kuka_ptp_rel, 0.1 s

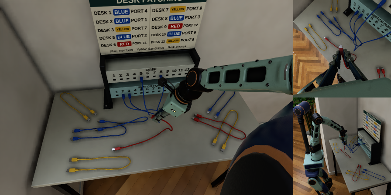R joints 48 13 69 129 13 31 -60, 400 201 218, 15 38 -91, 93 -36 1, 13. Torso joints 402. Base. Camera -2 252 820, 64 -1 -77, 1 -100 2

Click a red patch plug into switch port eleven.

PTP_REL {A1 -1.37, A2 0.76, A3 -3.19, A4 -0.61, A5 -1.09, A6 -1.19, A7 3.01}
GRIP(0.0)
